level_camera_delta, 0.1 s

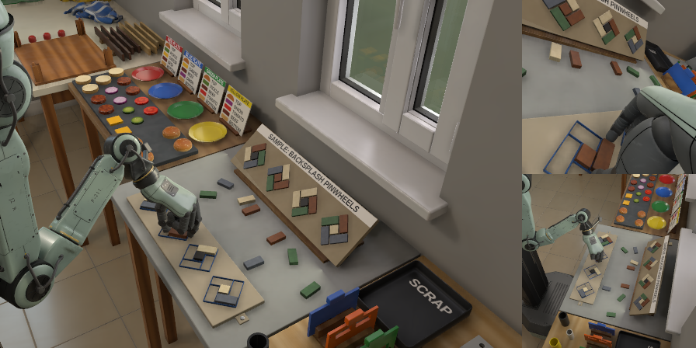R -195 898 970, -6 100 -1, 97 6 -22, 27, tips 19 24 149, 19 87 150, 8 53 80, -13 50 71. Base. Camera 930, 1 60 80, 100 -1 0

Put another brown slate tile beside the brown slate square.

R498502498505500494501t500500500i500501500m500500500r500500500 B500500500
